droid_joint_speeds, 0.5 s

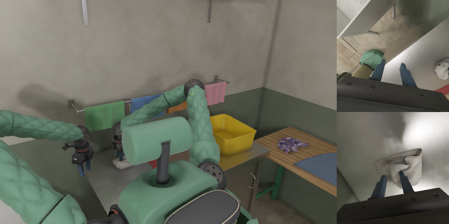R joints -55 144 39 108 105 -54 155, 781 -235 44, 9 -1 -100, -98 15 -9, 36. L joints 133 28 -128 122 117 -60 106, 619 46 161, 0 0 -100, 52 -85 0, 40. Torso joints 643. Base. Camera -437 406 948, 70 -59 -40, -64 -77 3

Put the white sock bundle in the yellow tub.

[0.05, -0.02, 0.01, 0.03, -0.01, -0.02, -0.13, 0.56, 0.00, 0.00, 0.00, 0.00, 0.00, 0.00, 0.00, 0.63, 0.000, 0.000, 0.000, 0.000]
